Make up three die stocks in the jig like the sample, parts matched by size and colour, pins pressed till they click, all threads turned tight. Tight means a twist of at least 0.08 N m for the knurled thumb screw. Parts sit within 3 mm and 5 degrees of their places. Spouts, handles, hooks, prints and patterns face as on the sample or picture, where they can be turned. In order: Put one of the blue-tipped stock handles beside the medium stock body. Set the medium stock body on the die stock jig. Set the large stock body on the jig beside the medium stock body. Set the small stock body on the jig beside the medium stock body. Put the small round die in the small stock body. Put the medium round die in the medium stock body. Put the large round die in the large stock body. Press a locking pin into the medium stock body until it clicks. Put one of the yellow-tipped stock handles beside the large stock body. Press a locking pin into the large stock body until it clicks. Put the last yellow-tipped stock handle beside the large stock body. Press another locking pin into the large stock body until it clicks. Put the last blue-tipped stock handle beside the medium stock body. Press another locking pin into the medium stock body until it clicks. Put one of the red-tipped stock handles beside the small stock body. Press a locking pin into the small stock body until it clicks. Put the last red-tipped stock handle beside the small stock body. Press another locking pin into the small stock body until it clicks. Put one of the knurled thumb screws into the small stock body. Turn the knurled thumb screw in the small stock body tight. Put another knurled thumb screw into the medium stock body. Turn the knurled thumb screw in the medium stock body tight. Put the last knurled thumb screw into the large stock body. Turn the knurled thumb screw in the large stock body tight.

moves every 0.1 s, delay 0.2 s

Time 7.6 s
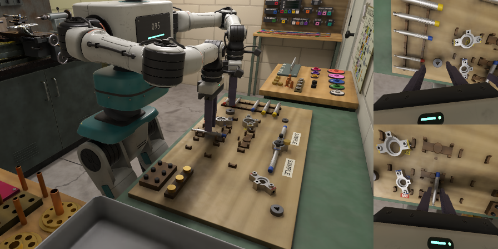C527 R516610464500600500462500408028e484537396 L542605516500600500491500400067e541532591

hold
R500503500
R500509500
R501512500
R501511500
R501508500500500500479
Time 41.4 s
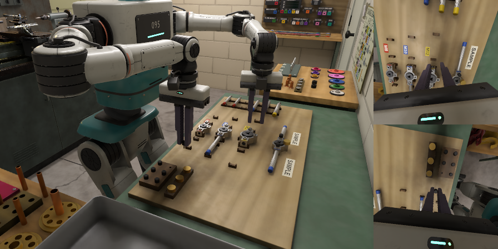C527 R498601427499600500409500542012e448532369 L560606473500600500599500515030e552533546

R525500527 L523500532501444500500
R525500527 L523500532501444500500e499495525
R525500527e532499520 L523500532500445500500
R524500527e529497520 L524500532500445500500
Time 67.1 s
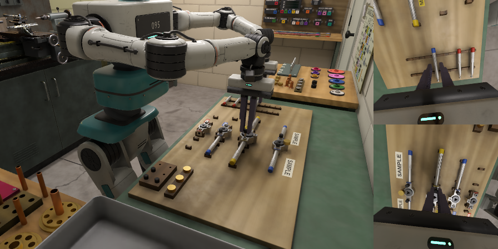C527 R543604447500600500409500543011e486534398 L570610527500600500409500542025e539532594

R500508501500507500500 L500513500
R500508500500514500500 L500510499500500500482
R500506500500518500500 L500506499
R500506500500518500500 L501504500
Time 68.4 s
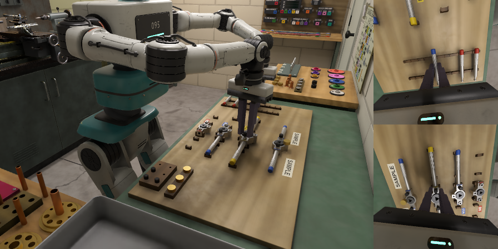C527 R543607447500600500425500566019e486536399 L570615527500600500409500542013e539534593

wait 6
R501495500
R501490500
R501490500
R500494500500500501481
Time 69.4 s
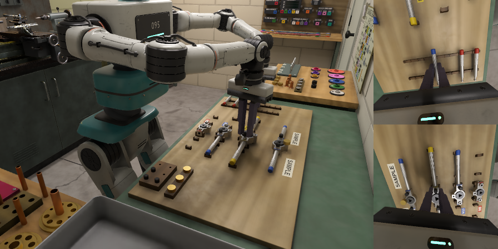C527 R543605447501600500424500566019e486535398 L570615527500600500409500542013e539534593

hold
R500501500
hold
hold
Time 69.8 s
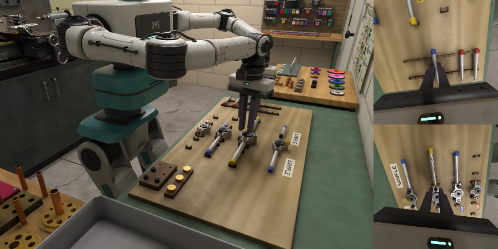C527 R543603447500600500424500566000e486534399 L570615527500600500409500542013e539534593

hold
R501503500
R501506500
R500508500
R500509500
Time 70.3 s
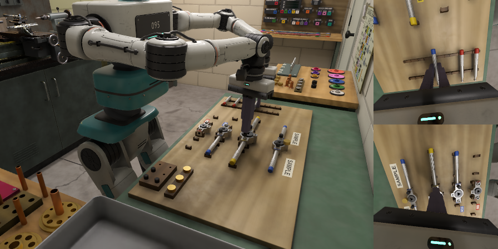C527 R543605447500600500424500566000e486535399 L570615527500600500409500542013e539534593

R500511500
R500514500 L500502500
R500515500
R500512500500500500500
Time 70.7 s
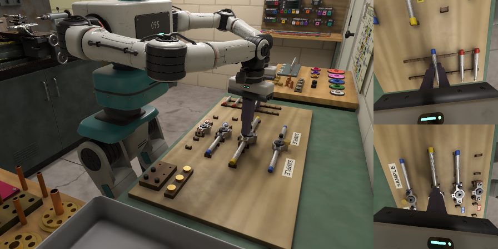C527 R543607447500600500424500566000e486536399 L570615527500600500409500542013e539534593

hold
hold
R500505500 L500494500
R499499500500500501523 L500487500500501501500
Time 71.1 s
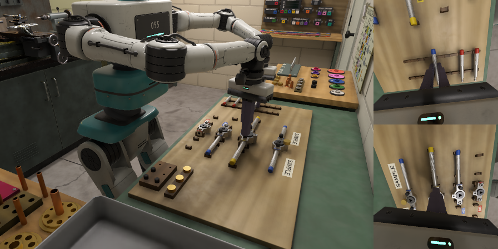C527 R543607447501600500424500566000e486536399 L570615527501600500409500542013e539534594

R495493498500500500500 L499481497500506500500
R490488494 L496480495500513500500
R480491488e486490481 L491486489500525500500
R471497484e479494475 L488494485500537500500e506496492
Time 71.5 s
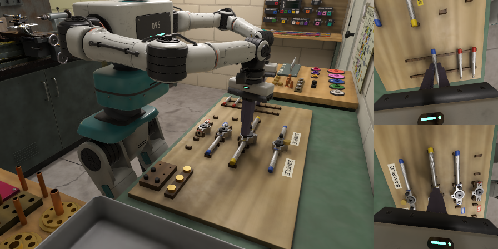C527 R542605446500600500424500566008e484534397 L569610526500600500412500548013e539532594

R463499480 L484498481500546500500e507496489
R459500477 L482499478500552500500e507498488
R456501476500499501500 L481500478500555500500e508500486
R456500476 L482500478499555500500e508499485
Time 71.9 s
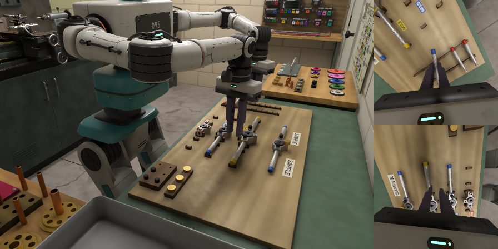C527 R529603438501600500424501565023e473533384 L564607519500600500454500589013e542531589

R457500476 L482500478499555500500
R457501476 L481500478500555500500
R456501476 L481500478500555500500
R456501476 L482500478500555501500
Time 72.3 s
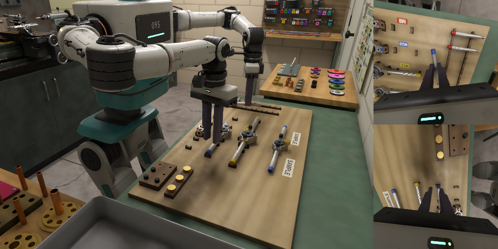C527 R508603426501600500424501565023e455533372 L555607508500600500545500589013e545531582

R457500477 L482499478500555501500e508498478
R457500477 L482499478500555500500e507496477
R458501477500499501500 L482500478499554500500e506498477
R460503478 L482502479499551500500e505500478
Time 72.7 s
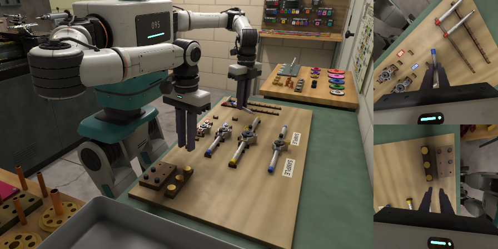C527 R491603417501600500424501565023e433532365 L548607499500600500593500537013e549531572

R467506482 L486505483500541500500
R476509487 L490507488500531500500
R487511493 L494509494500518501500
R494510497 L498509497499508500500
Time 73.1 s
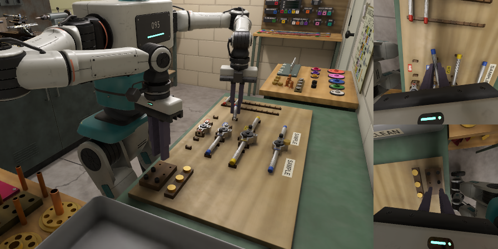C527 R476605408501600500423500564023e412533365 L541608491500600500595500469013e551531564

R498507499 L500506499
R500504500 L500503500500500500500
R501502500
hold
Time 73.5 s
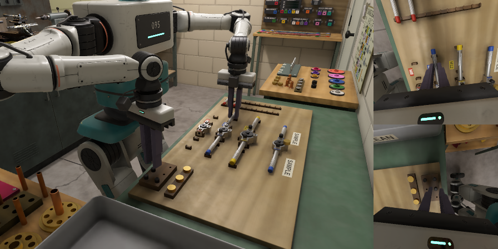C527 R473609407500600500423500564023e411533365 L540612490500600500591500458013e551533563

L500500500
hold
R500501500 L500501500
R500505500 L500504500
R499509500 L500507501500501500500
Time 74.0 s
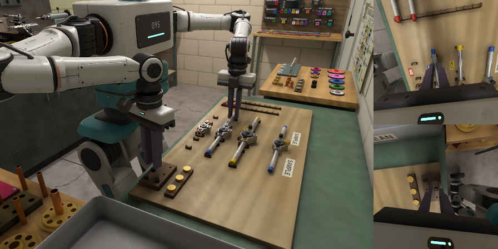C527 R473609407500600500423500564023e411534365 L540612490500600500591500458013e551533563

R499509500 L500507501
R500508500500500500483 L500505500
R500506500 L499503498
L498501495
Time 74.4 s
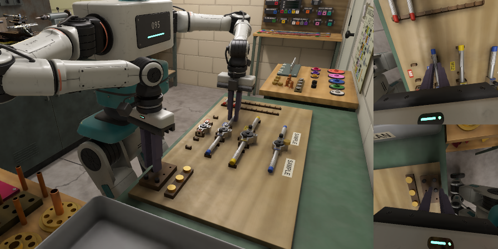C527 R473612407500600500423500564023e411535365 L540615490500600500590500457013e551534563

R500501499 L496501493
L495501491
L495501491
L496501491
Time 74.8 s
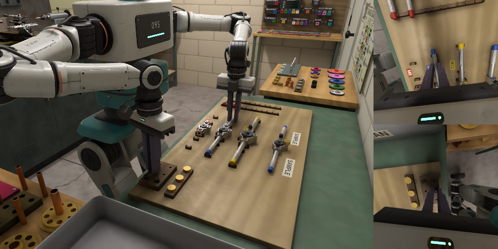C527 R473613407500600500423500564012e411535365 L539615487500600500591500458013e551535560

L497501493
L498501496
hold
hold
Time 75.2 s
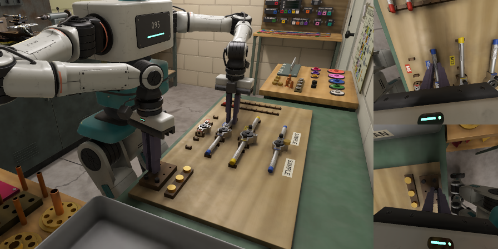C527 R473613407500600500423500564012e411535365 L538615485500600500591500458013e552535557

L498501497500500500510
L498500497
hold
L499500499
hold
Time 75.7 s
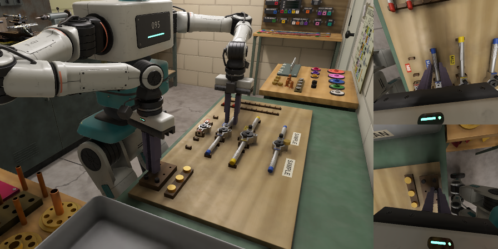C527 R473613407500600500423500564012e411535365 L537615484500600500591500457023e552535557

hold
hold
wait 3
R500493500 L501493500
R501485500 L501485500500499500500
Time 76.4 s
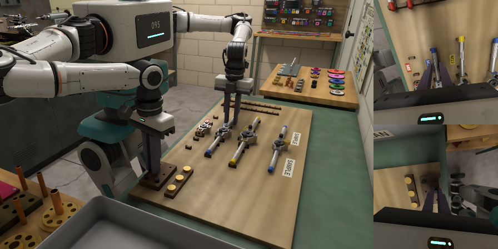C527 R473613407500600500423500564012e411535365 L537615484500600500591500458023e552535557

R504477504 L501483503500494500500
R509474509500499500500 L502485507500487500500
R517477518500497500500e530491496 L504491515500475500500
R524483527500497500500 L506496522500463500500
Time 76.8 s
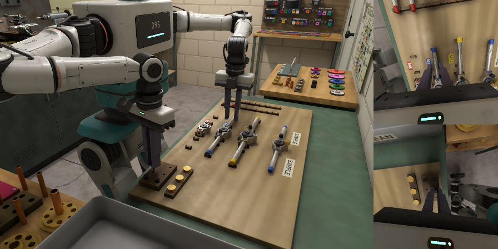C527 R475604408500600500423500564012e414533365 L538608486500600500594500467023e552532559

R531491533500496500500 L508499527500454500500e496497529
R535497537500496500500 L508501530500448500500e494497532
R536499539501496500500 L508500532500445500500
R536500539501495499500 L509500532500444500500
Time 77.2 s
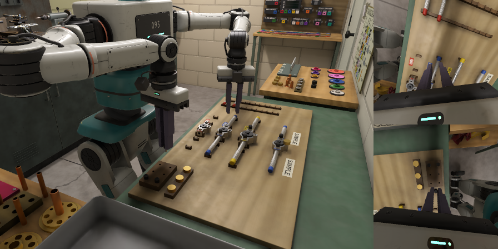C527 R487600422499600499420500559012e438531366 L541607497500600500595500531023e549531571

R536500539500495499500 L509500532500444501500
R536500539500495499500 L509501532500445501500
R537500539501495499500e548498529 L509500532501445500500
R536500539501496499500 L509500532501445500500
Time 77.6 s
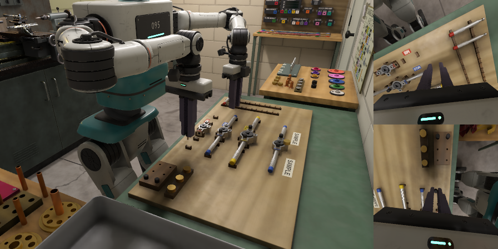C527 R503599440499600499415500553012e463531376 L544607511500600499540501592023e543532586

R536500538500496499500 L508500532500445500500
R536500538500495499500 L508501532500445500500e481498527
R536500538500495499500 L509500531501446500500
R533501535501496499500 L508500528501449500500
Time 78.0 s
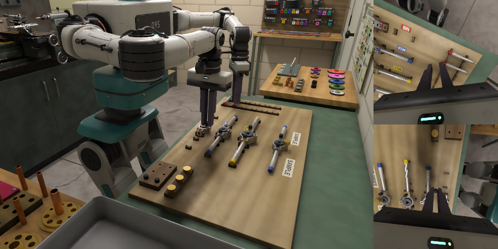C527 R516600455499600499412500548012e481531392 L547607523500600499469501595023e535532599

R527505528501497499500 L506502523500458500500
R520508521500497499500 L505504518500469500500
R512509512 L503505510501482500500
R506508505 L501506504501492500500
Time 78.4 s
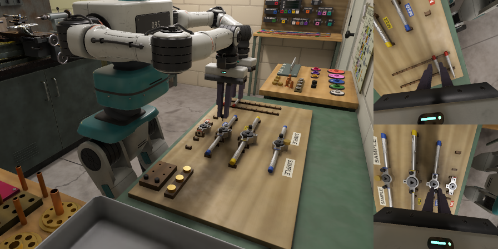C527 R530601470499600499410500543012e490532406 L551608536500600499413500549023e528532607

R502506500 L500505501
R500504500 L500503500
hold
hold
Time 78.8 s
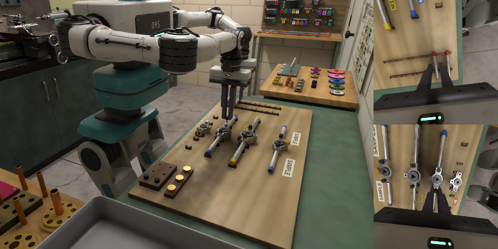C527 R531604471500600500409500542012e491533408 L551610537500600500409500542023e528533607

R500500499
hold
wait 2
R500502500 L500506500
R500505499500501500500 L500512500
